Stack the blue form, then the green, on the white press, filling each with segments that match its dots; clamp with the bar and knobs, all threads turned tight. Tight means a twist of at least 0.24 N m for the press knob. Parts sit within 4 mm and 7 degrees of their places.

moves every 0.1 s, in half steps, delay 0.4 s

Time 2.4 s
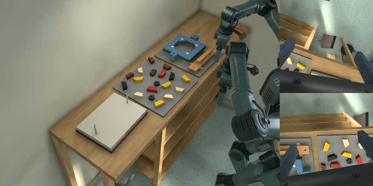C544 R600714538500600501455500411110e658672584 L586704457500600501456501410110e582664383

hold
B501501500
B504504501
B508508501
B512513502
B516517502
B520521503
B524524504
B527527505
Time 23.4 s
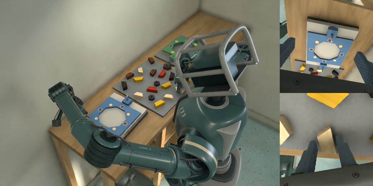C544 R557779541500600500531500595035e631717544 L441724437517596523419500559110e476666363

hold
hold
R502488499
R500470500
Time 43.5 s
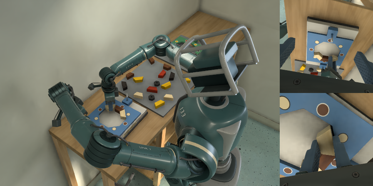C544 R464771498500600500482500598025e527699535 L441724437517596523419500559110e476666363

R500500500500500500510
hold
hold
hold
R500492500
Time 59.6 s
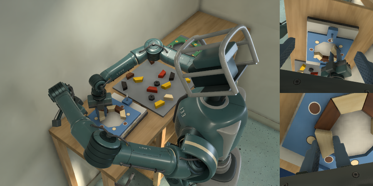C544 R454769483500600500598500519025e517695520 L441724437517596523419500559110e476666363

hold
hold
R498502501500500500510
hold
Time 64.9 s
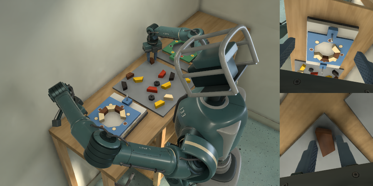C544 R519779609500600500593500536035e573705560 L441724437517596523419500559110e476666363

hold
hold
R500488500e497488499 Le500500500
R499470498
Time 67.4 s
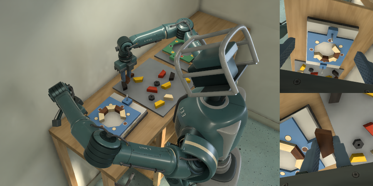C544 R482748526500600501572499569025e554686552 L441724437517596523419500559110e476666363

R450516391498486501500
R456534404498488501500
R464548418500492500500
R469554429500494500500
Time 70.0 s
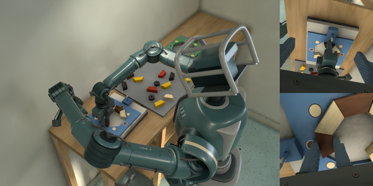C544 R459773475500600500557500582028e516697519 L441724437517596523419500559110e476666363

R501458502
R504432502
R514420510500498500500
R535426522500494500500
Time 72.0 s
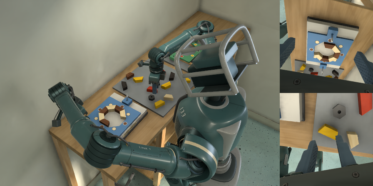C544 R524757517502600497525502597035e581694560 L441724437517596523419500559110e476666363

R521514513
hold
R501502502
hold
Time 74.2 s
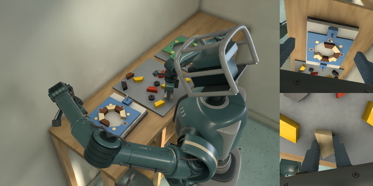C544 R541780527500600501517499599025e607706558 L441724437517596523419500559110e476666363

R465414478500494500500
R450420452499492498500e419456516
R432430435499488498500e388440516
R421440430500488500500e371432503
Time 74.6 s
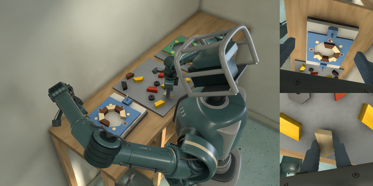C544 R539774528500600500517500599025e607706557 L441724437517596523419500559110e476666363

R413454426498486501500e367438489
R406466426498486501500e368444476
R402478424498484501500
R399488423500484500500
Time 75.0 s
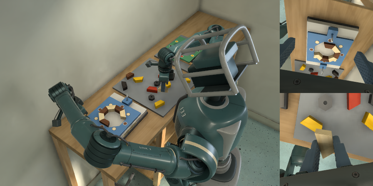C544 R529757520500600501511499599025e592698560 L441724437517596523419500559110e476666363

R399496423498484501500
R399500423498484501500
R400506425498484501500
R403514428499486503500e407500428
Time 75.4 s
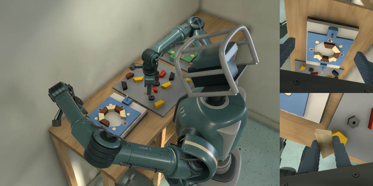C544 R510749504500600500501500600025e563686556 L441724437517596523419500559110e476666363

R413532436499488503500
R424550445501490502500
R440560458500492500500
R453556469
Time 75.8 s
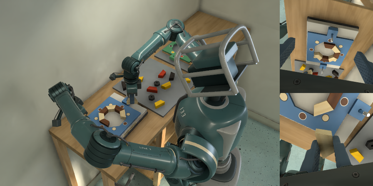C544 R489748488501600500489500599025e539683542 L441724437517596523419500559110e476666363

R472544483499498503500
R488528493499498503500
R497514499
R498504501
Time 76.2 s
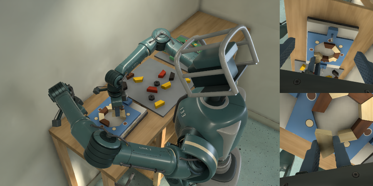C544 R473757475501600500482500598025e523688528 L441724437517596523419500559110e476666363

hold
hold
R501512504500502500500
R500526507
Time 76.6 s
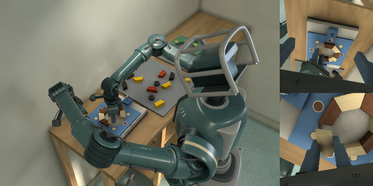C544 R469764473500600500481500598025e520692525 L441724437517596523419500559110e476666363

R500538507500502500500
R499540503
R498530497
R497514492
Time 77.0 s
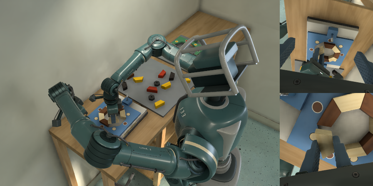C544 R469765473500600500481500598025e520692525 L441724437517596523419500559110e476666363

R498504494
hold
hold
hold
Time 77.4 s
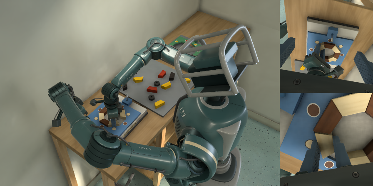C544 R469772473500600500482500598025e519696525 L441724437517596523419500559110e476666363

R500500500500500500510
hold
hold
hold
R500492500
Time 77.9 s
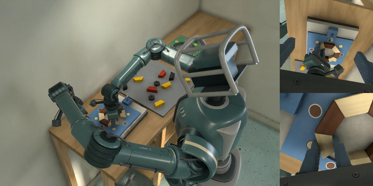C544 R468773473500600500482500598025e519697525 L441724437517596523419500559110e476666363

R500480500
R498456501
R501430504
R503418522500496500500
R508426548500492500500
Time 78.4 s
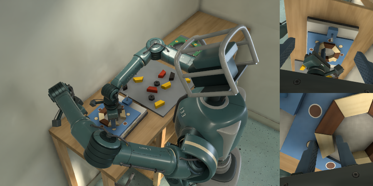C544 R468772473500600500482500598035e519696525 L441724437517596523419500559110e476666363

R511444577500486500500
R518466604500482500500
R520480622500480500500e567492566
R521488626500478500500
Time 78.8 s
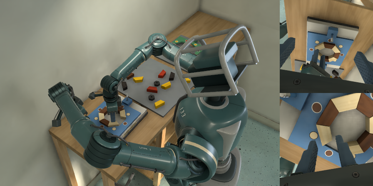C544 R469759475500600500481500598035e521690527 L441724437517596523419500559110e476666363

R522492628502476499500
R522496628502476499500
R519502627500476500500
R520510629500476500500
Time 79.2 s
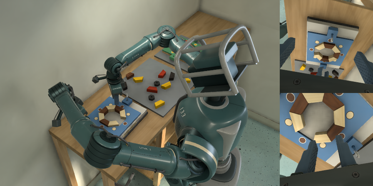C544 R472751495500600500470500595035e533687539 L441724437517596523419500559110e476666363

R521520626500478500500
R521528626501478502500e542514522
R520538622503480501500e531520517
R518544619503480501500e523524513
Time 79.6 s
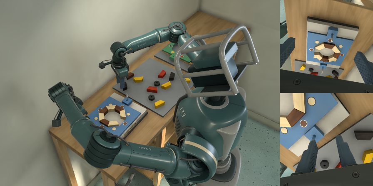C544 R476750522500600500454500589035e546690549 L441724437517596523419500559110e476666363

R517548607500482500500
R515548596500486500500
R511538573501490502500
R507526546501492502500
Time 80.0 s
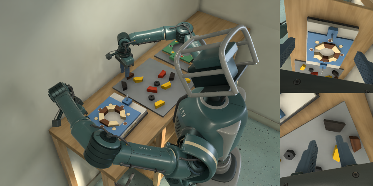C544 R481755549500600500440500580035e556694555 L441724437517596523419500559110e476666363

R502514525
hold
hold
hold
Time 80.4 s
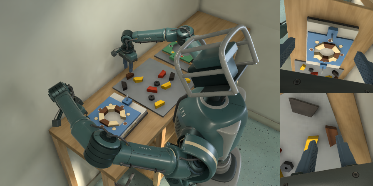C544 R484765569500600500432500573035e557699556 L441724437517596523419500559110e476666363

hold
R501512502
R501528502500502500500
R502542503
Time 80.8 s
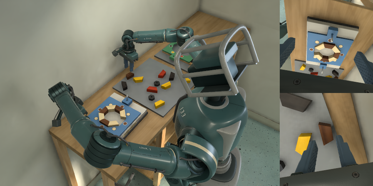C544 R485767572500600500431500572035e557700556 L441724437517596523419500559110e476666363

R502548503500504500500
R501546502
R501536502
R500520500
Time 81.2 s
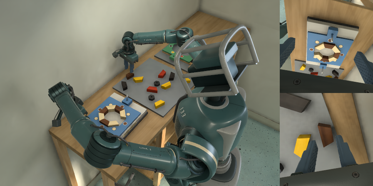C544 R485770572500600500431500573035e557701556 L441724437517596523419500559110e476666363

R500508500500500500465
R500502500
hold
hold
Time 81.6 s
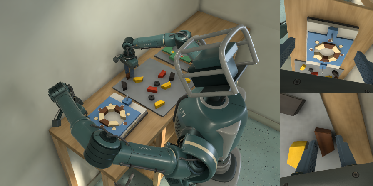C544 R485779573500600500432500574035e556705556 L441724437517596523419500559110e476666363

hold
hold
R500486500
R499470498
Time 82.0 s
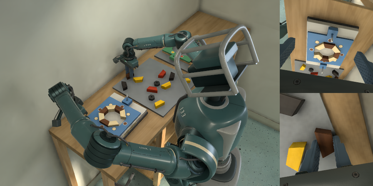C544 R485780573500600500432500574025e556706556 L441724437517596523419500559110e476666363

R500442493
R499422484
R496414455500496500500e508460502
R494420424501494497500e503458498
R493432401501492497500e499464496
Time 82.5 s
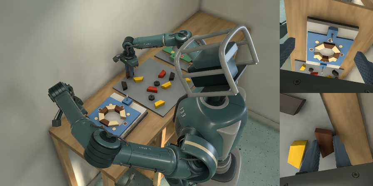C544 R485777573500600500432500574025e556705556 L441724437517596523419500559110e476666363

R490442386500492500500e493468493
R490454379500492500500
R489464374499490498500
R489478374497490499500
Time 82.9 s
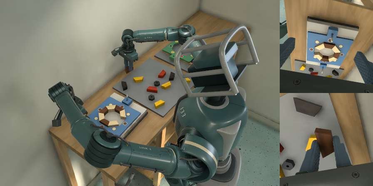C544 R484760564500600500431500572025e559697556 L441724437517596523419500559110e476666363

R489488370497490499500
R489496370500490500500
R490500371500490500500e442484465
R489506374500490500500e441484460
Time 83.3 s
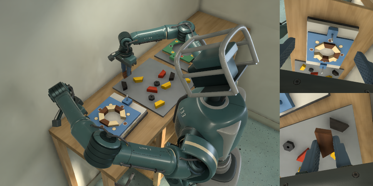C544 R482750539500600501426499568025e555691554 L441724437517596523419500559110e476666363

R490512379497490499500
R491530387497492499500
R492548404500494500500
R493558422500496500500
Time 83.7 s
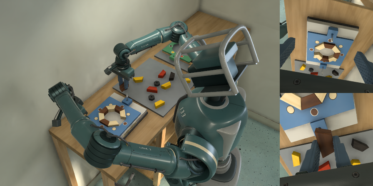C544 R480748511500600501422500562025e545688548 L441724437517596523419500559110e476666363

R495554440
R497540463498498501500
R499526484
R499514496
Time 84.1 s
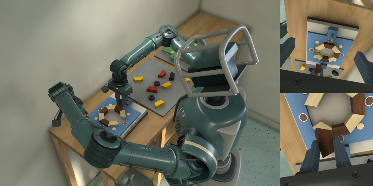C544 R478754488500600501418500557025e532689538 L441724437517596523419500559110e476666363

hold
hold
hold
hold
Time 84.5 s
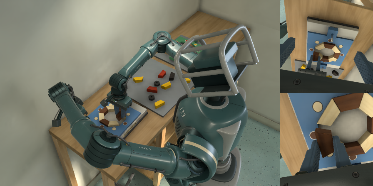C544 R477763479500600500417500556025e526693534 L441724437517596523419500559110e476666363

R501510502500502500500
R503520501
R502524499500502500500
R500518500
R498512501
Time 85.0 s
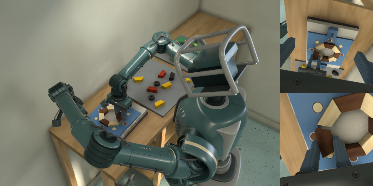C544 R477764479500600500417500556025e526693533 L441724437517596523419500559110e476666363

R497510502
R497510502
R498512501
R500514500
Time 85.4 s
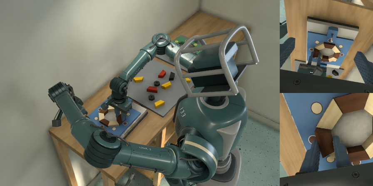C544 R477768479500600500418500557025e526696533 L441724437517596523419500559110e476666363

R502516499
hold
R500504500
hold
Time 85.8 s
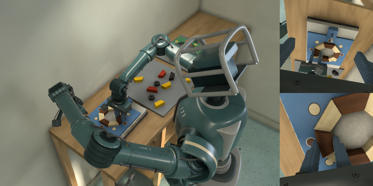C544 R477770479500600500418500557025e525697533 L441724437517596523419500559110e476666363

hold
R500500500500500500510
hold
hold
hold
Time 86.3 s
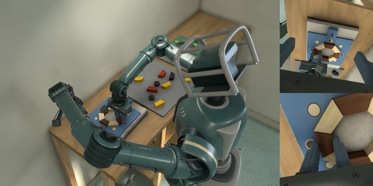C544 R477772479500600500418500557025e525698533 L441724437517596523419500559110e476666363

R500492500
R500480500
R501458502e506472501
R502432503
R511422517500500500507
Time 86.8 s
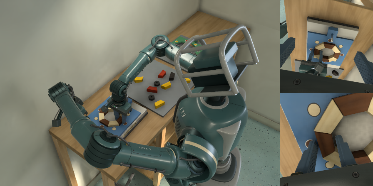C544 R477772479500600500418500557035e525698533 L441724437517596523419500559110e476666363

R529428536
R548448559
R564470580500502500500
R574486595
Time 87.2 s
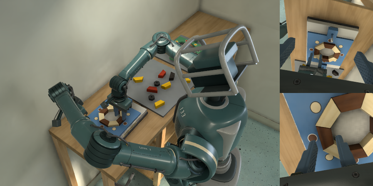C544 R477764479500600500418500557035e526693534 L441724437517596523419500559110e476666363

R579490601e610502565
R579492601501502497500e616506556
R579492601e618512545
R579494601
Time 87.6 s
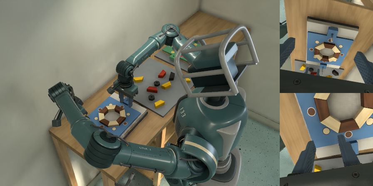C544 R486752491500600500418500557042e539688544 L441724437517596523419500559110e476666363

R579494601500502500500
R579496601
R579496601502502499500
R579498601
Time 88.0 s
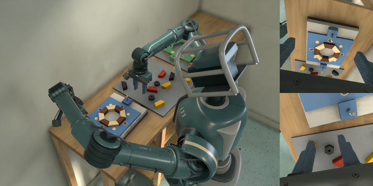C544 R503750512500600500419500559042e563690556 L441724437517596523419500559110e476666363

R580500603
R581500605502502499500
R580500603
R580500603
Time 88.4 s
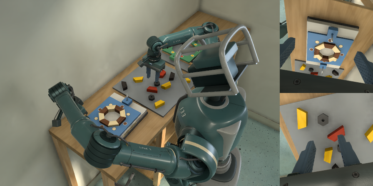C544 R520749533500600499420500560042e590697560 L441724437517596523419500559110e476666363

R578500600501502497500e557532473
R577500602e545530477
R577500602500502500500
R578500604
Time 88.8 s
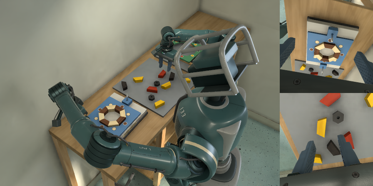C544 R537749554500600500420500560042e611706556 L441724437517596523419500559110e476666363

R580500603502502499500
R579498601e508506494
R577498602502502499500e498502501
R574504602e492494506
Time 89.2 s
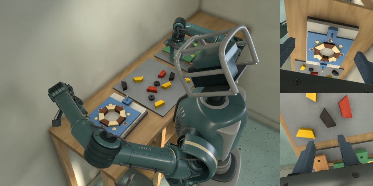C544 R553749576500600499421501561042e622711551 L441724437517596523419500559110e476666363

R573510600502502499500e483488511
R568522592e479486515
R561542582e477488513
R550552570e476490511
